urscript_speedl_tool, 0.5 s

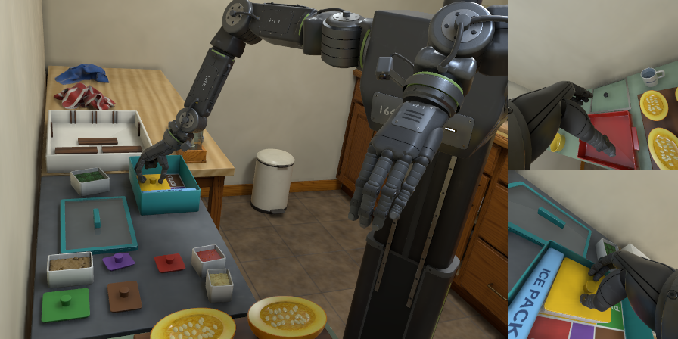R -213 590 1208, 0 100 -2, -100 0 -7, 33, tips 13 17 104, 20 64 104, 5 62 104, -8 34 52, -18 33 47. L 172 235 492, 0 100 0, 62 0 79, 81, tips 13 10 103, 18 -89 104, 3 -90 105, -11 -90 102, -24 -88 86. Base. Camera 1511, 5 40 92, 99 -12 0

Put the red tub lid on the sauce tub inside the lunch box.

speedl(in_tool([0.113, -0.030, -0.080, 0.00, -0.01, -0.45]), a=5) # right
rq_move(105) # right
set_thumb([0.002, -0.004, 0.000]) # right
set_index([0.001, 0.004, 0.002]) # right
set_middle([0.000, 0.009, 0.000]) # right
set_ring([0.000, -0.001, 0.007]) # right
set_little([-0.001, -0.001, 0.003]) # right
speedl(in_tool([0.000, 0.000, 0.000, 0.00, 0.00, 0.00]), a=5) # left
rq_move(0) # left
set_thumb([0.000, 0.000, 0.000]) # left
set_index([0.000, 0.000, 0.000]) # left
set_middle([0.000, 0.000, 0.000]) # left
set_ring([0.000, 0.000, 0.000]) # left
set_little([0.000, 0.000, 0.000]) # left
set_base([0.000, 0.000, 0.000])
